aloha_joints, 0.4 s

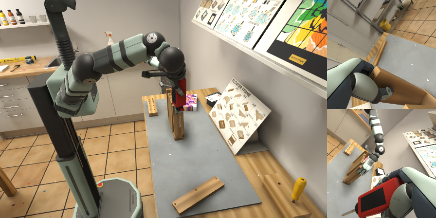R joints 147 37 27 52 59 -88 -129, 507 -352 474, 3 14 -99, 34 93 14, 25, tips -17 18 97, 18 51 103, 6 61 105, -12 61 102. L joints 111 -2 43 60 3 -46 -81, 557 -85 217, 2 -1 -100, 8 100 -1, 13, tips 13 -25 104, 17 -51 106, 3 -51 105, -11 -49 101. Torso joints 834. Base. Camera 393 -1016 816, 8 85 -53, 99 -14 -7
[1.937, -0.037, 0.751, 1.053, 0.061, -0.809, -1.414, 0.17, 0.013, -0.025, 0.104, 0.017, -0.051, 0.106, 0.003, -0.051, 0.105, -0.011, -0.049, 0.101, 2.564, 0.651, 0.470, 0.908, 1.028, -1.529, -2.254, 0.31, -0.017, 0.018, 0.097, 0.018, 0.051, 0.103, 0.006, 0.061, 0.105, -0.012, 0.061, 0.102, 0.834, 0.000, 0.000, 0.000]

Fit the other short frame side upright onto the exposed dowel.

[1.909, -0.042, 0.738, 1.044, 0.054, -0.796, -1.423, 0.00, 0.013, -0.039, 0.100, 0.017, -0.043, 0.103, 0.004, -0.048, 0.104, -0.011, -0.047, 0.101, 2.563, 0.648, 0.467, 0.904, 1.025, -1.532, -2.253, 0.13, 0.007, 0.064, 0.079, 0.017, 0.031, 0.093, 0.004, 0.045, 0.099, -0.011, 0.052, 0.099, 0.834, 0.000, 0.000, -0.001]
